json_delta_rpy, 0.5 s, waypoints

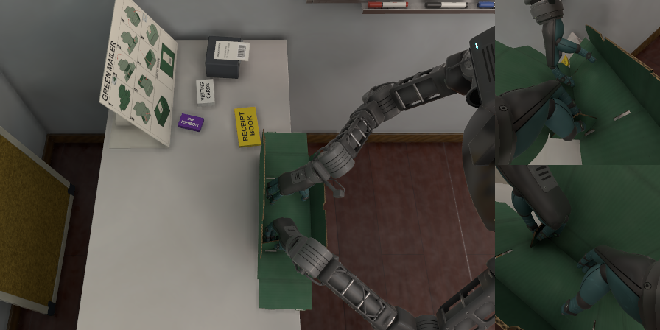R 542 -3 815, 5 1 -100, 99 12 5, 80, tips 18 2 126, 21 98 125, 4 97 126, -12 99 121. L 583 127 820, 37 3 -93, -16 99 -3, 0, tips 16 -32 122, 20 -44 123, 4 -44 123, -12 -44 120. Base. Camera 662 544 2147, 0 -44 -90, -100 0 0

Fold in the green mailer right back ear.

{"right": {"position": {"x": 3.9, "y": -119.9, "z": 7.9}, "rotation": {"roll": 1.3, "pitch": -14.0, "yaw": 4.6}, "grip": 0.90, "thumb": {"thumb_x": -3.0, "thumb_y": -6.0, "thumb_z": -1.0}, "index": {"index_x": 0.0, "index_y": -0.6, "index_z": 0.0}, "middle": {"middle_x": -0.1, "middle_y": -0.4, "middle_z": -1.1}, "ring": {"ring_x": 0.0, "ring_y": -0.2, "ring_z": 0.0}}, "left": {"position": {"x": 0.1, "y": 0.9, "z": -11.3}, "rotation": {"roll": 0.1, "pitch": 0.7, "yaw": 0.1}, "thumb": {"thumb_x": 8.3, "thumb_y": -38.0, "thumb_z": -20.0}, "index": {"index_x": -3.0, "index_y": 26.0, "index_z": -17.9}, "middle": {"middle_x": 1.1, "middle_y": 8.7, "middle_z": -5.0}, "ring": {"ring_x": 0.7, "ring_y": 2.2, "ring_z": -1.0}}, "base": {"forward": 0.2, "left": 0.1, "turn_left": 0.0}}
